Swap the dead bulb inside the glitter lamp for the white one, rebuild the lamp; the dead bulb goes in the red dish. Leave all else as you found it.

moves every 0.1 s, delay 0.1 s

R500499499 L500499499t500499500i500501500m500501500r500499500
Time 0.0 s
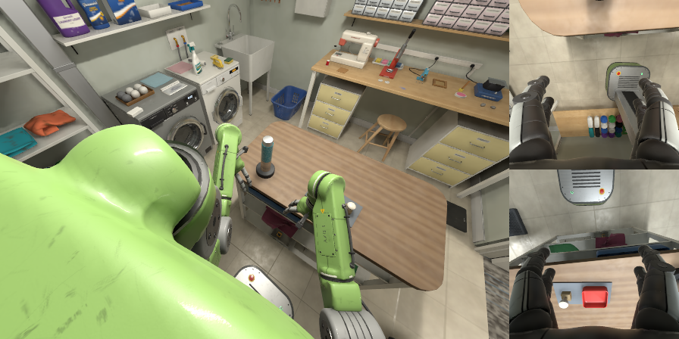C553 R548659311500600500424500565126t518426647i518574647m482574647r482426647e547613235 L479659360500600500576500435126t518574647i518426647m482426647r482574647e473618286 E541554

R506499498500504500500t500506500i500494500m500494500r500506500 L506502499501501498500t500494500i500506500m500506500r500494500
R516499497500509500500t500512500i500489500m500489500r500511500 L516505499502503494500t500488500i500512500m500512500r500488500
R529500496500516500500t500511500i500489500m500489500r500511500 L529510500504506489500t500489500i500512500m500512500r500488500
R540500496500523500500t500509499i500489499m500489499r500510499 L540514500505508484500t500491500i500511500m500511500r500489500
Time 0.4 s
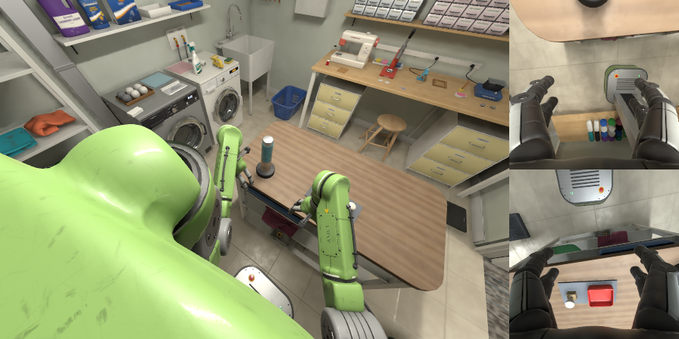C553 R555659310500600499433500574111t518437647i518563647m482563647r482437647e549613235 L485662361508600502573496431110t518563647i518437647m482437647r482563647e473620285 E541554

R548499495501527500500t500506500i500489500m500489500r500511500 L548514500506510481500t500494500i500504500m500504500r500496500
R551499495501529500500t500505500i500489500m500489500r500511500 L552511499507511480500t500495500i500504500m500504500r500496500
R551499494500529499500t500505500i500488500m500488500r500512500 L553507497508511479500t500498501i500512501m500512501r500488501
R551499494500530499500t500507500i500489500m500489500r500511500 L553504495508511478500t500504500i500502500m500502500r500498500
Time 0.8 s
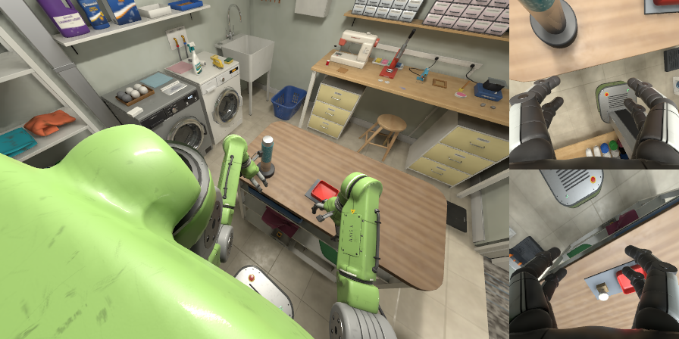C553 R575659309499600500468500595090t518444647i518550647m482550647r482450647e554614237 L507667361535593508559485420096t518556647i518445647m482445647r482555647e473625282 E541554

R551499495500530499500t500508500i500489500m500489500r500511500 L553502494508511477500t500500499
R552499495500529499500t500508500i500488500m500488500r500512500 L553501493508512476500t500489500i500512500m500512500r500488500
R552499495500529499500t500509500i500488500m500488500r500512500 L553500491508513476500t500497499i500498499m500498499r500502499
R551499495500529500500t500509500i500495500m500495500r500505500 L553501488508513475500
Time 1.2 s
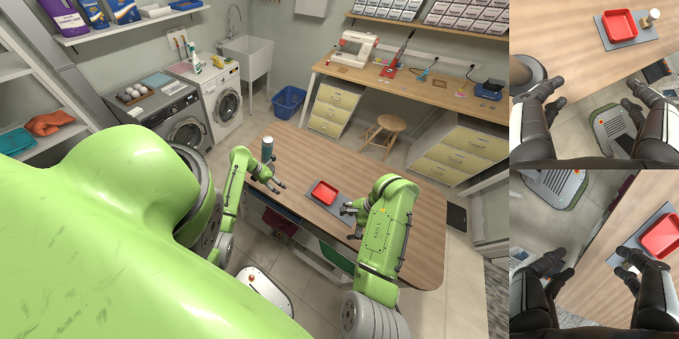C553 R597659307500600500511500599066t518454647i518536647m482536647r482463647e562615241 L530667359564576508538478410083t518551647i518452647m482452647r482548647e472630279 E541554

R551499495500529500500t500509500i500496500m500496500r500505500 L552501485508513474500
R551499495500530499500t500511500e525494511 L551501483509513473500t500502500e500508498
R551499495500530498500t500504500i500491499m500491499r500509499 L549501480509514472500
R551499495501529499500t500513497i500477494m500477494r500522494 L546502477510515471500
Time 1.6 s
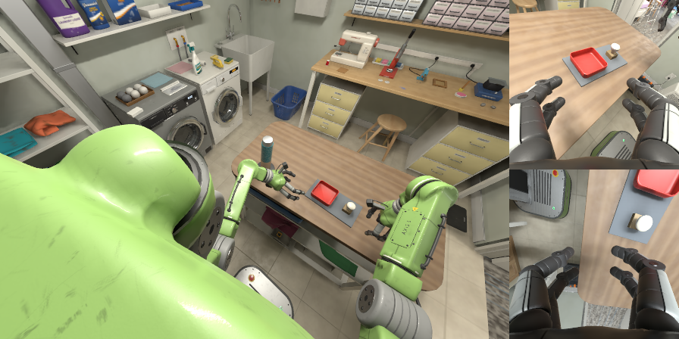C553 R619660306499600499552501585050t518466647i518532647m482532647r482469647e573613246 L552668352588547500511480403096t518556646i518445646m482445646r482555646e472634278 E541554

R549499495501528499500t500503499i500497499m500497499r500502499 L542502475510515471500
R547498496500527499500t500501500i500507501m500507501r500493501 L538502473509515471500
R539499497500523499500 L530502475508513474500
R528499498501517499500t500498501 L521502480506510479500
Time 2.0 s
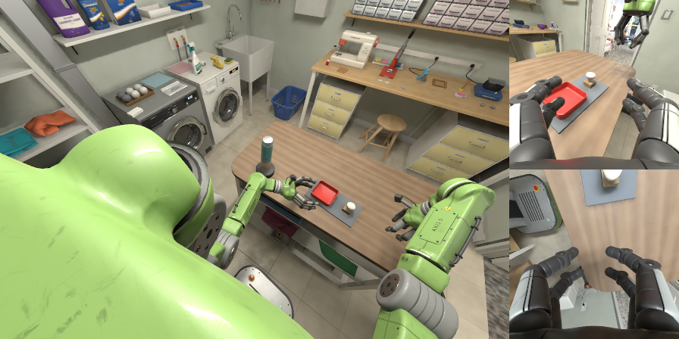C553 R638659304499600499581501559044t518469646i518529646m482529646r482471646e585610251 L568668341598512484485494401096t518556646i518444646m482444646r482556646e475639284 E541554

R515499498501509499500e507498502 L512500487504506486500e507510511
Re502497501
R499498499500500499500
R498498499500500499500
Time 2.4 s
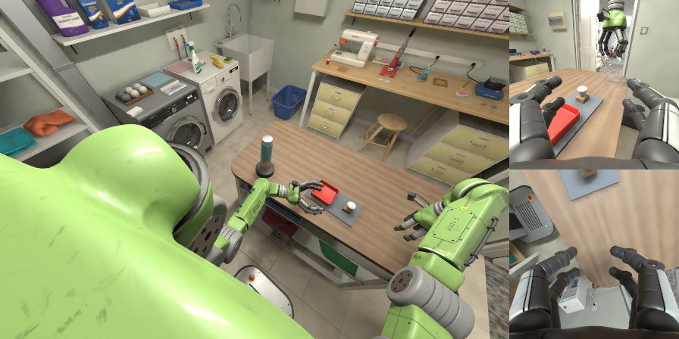C553 R642658304500600500585500552048t518468647i518532646m482532646r482468646e587608251 L572667338598500480480500402096t518556646i518444646m482444646r482556646e476640286 E541554

R498500499
hold
hold
R499499500 L500500499
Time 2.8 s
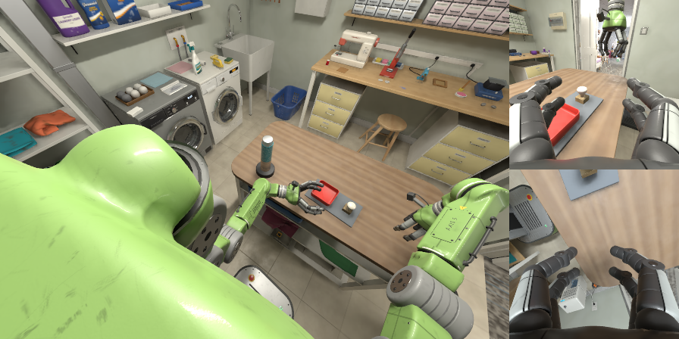C553 R642659304500600500585500552048t518468647i518532646m482532646r482468646e587608251 L572667338598500480480500402096t518556646i518444646m482444646r482556646e476640286 E541554

hold
hold
hold
hold
B500500501
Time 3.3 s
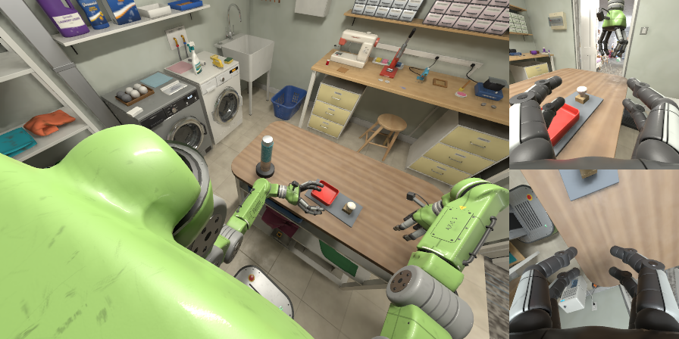C553 R642658304500600500585500552048t518468647i518532646m482532646r482468646e587608251 L572667338598500480480500402096t518556646i518444646m482444646r482556646e477640286 E541554

B500500509
B500500524
B500500540
B500500554
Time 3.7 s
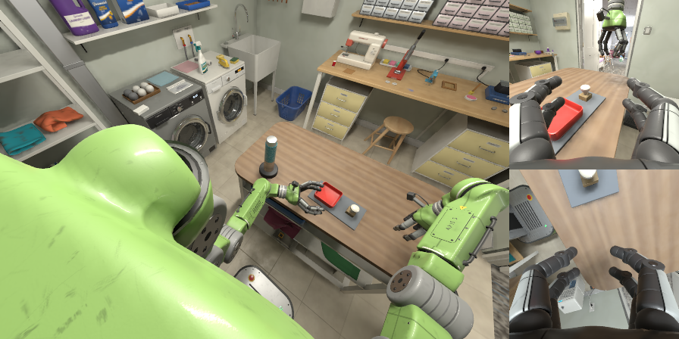C553 R642659304500600500585500552048t518468647i518532646m482532646r482468646e587608251 L572667338598500480480500402096t518556646i518444646m482444646r482556646e476640287 E541554

B500500564
B500500570
B500500573
B500500571
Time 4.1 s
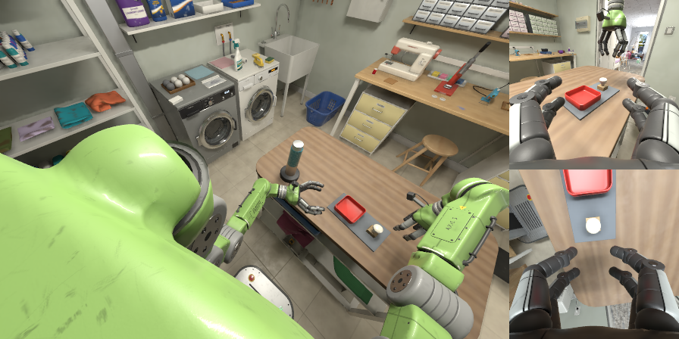C553 R642658304500600500585500552048t518468647i518532646m482532646r482468646e587608251 L572667338598500480480500402096t518556646i518444646m482444646r482556646e477640286 E541554

B500500566
B500500556
B500500544
B500500528
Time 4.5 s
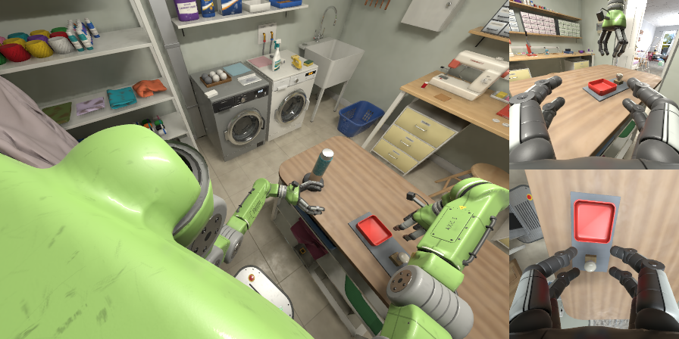C553 R642658304500600500585500552048t518468647i518532646m482532646r482468646e587608251 L572667337598500480480500402096t518556646i518444646m482444646r482556646e477640286 E541554

B501501513
B505507505
B513518506
B522531510
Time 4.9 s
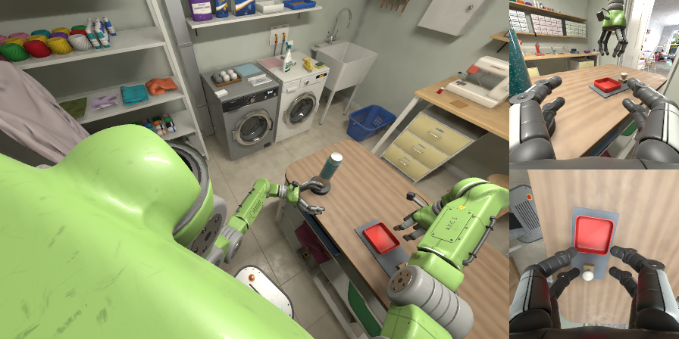C553 R642658305500600501585500552048t518468647i518532646m482532646r482468646e586608254 L572666339598501480480500402096t518556646i518444646m482444646r482556646e476640289 E541554

B529541514
B533547516
B534547516
B530542514
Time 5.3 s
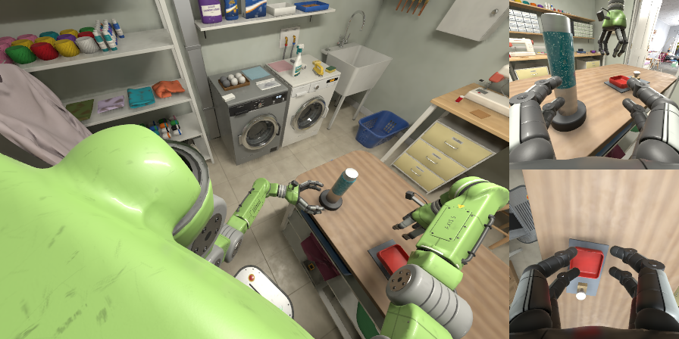C553 R642658305500600500585500552048t518468647i518532646m482532646r482468646e588608248 L571667338598500480480500402096t518556646i518444646m482444646r482556646e478640284 E541554

B524533511
B515521507
hold
hold
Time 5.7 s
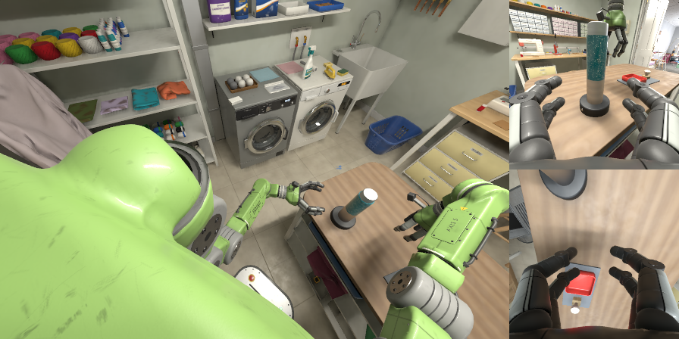C554 R643658302500600499585500552048t518468647i518532646m482532646r482468646e588608247 L572667335598500479479500402096t518556646i518444646m482444646r482556646e477640282 E541554

hold
hold
hold
hold
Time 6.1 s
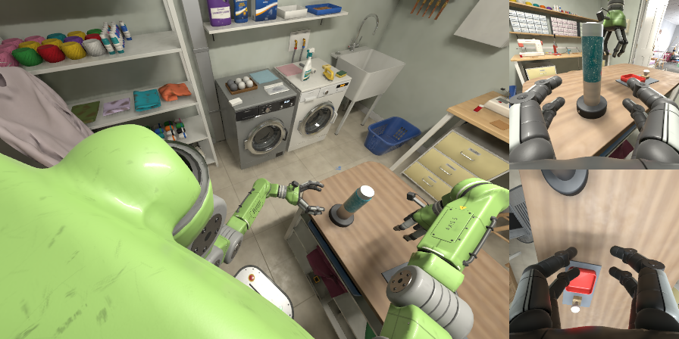C553 R642658305500600500585500552048t518468647i518532646m482532646r482468646e587608253 L572667338598500480480500402096t518556646i518444646m482444646r482556646e476640288 E541554

hold
hold
hold
hold
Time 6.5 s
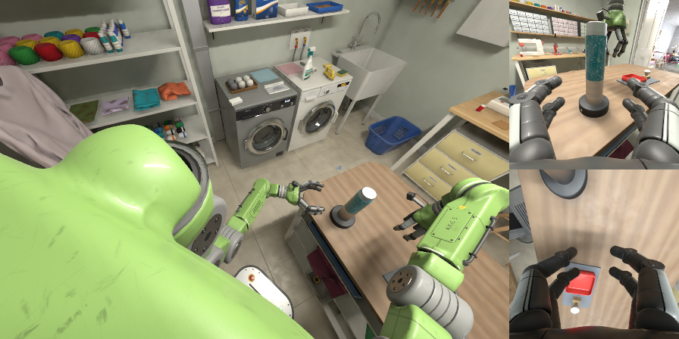C553 R642658304500600500585500552048t518468647i518532646m482532646r482468646e587608250 L572667337598500480480500402096t518556646i518444646m482444646r482556646e477640286 E541554

hold
E490500
E469500
E438500
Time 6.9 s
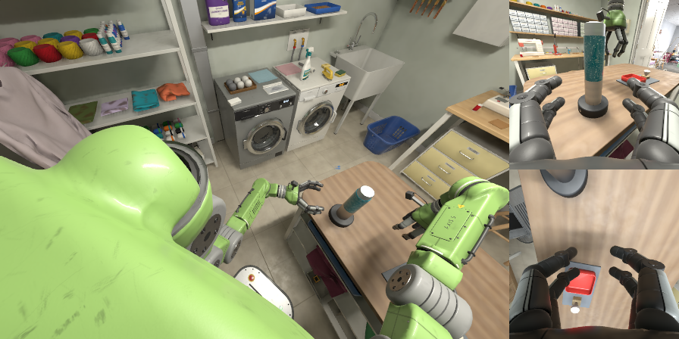C553 R640658309500600500583500555048t518468647i518532646m482532646r482468646e586608254 L568667340599500483483500401096t518556646i518444646m482444646r482556646e475640285 E539554

E405501
E376501
E356501
E345501
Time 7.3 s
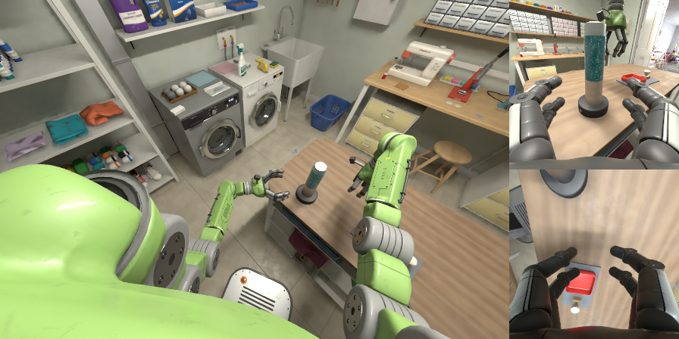C553 R593658363500600500550500587048t518468647i518532646m482532646r482468646e569608290 L515667359596500529529500404096t518556646i518444646m482444646r482556646e455640268 E513554

E346501
E356501
E378501
E408501
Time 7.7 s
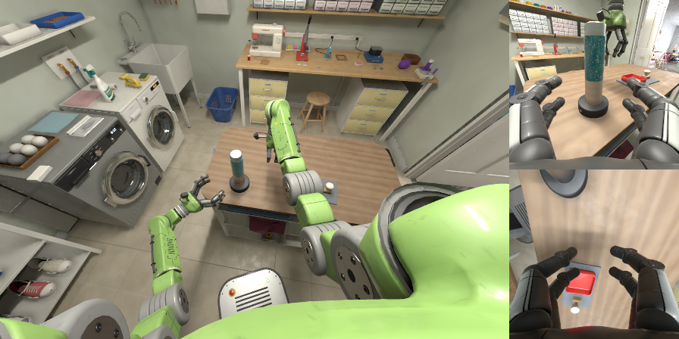C554 R501658392500600500490500600048t518468647i518532646m482532646r482468646e525608319 L440667344561500579579500439096t518556646i518444646m482444646r482556646e445640235 E477554

E444501
hold
hold
hold
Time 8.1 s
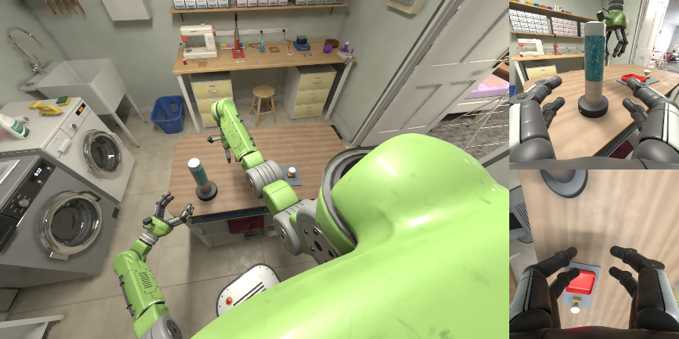C554 R471658389500600500472500596048t518468647i518532646m482532646r482468646e508608322 L421667330545500589589500455096t518556646i518444646m482444646r482556646e446640225 E466554

hold
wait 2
L505502509t500497500i500503500m500503500r500497500
L511506519
L517510530
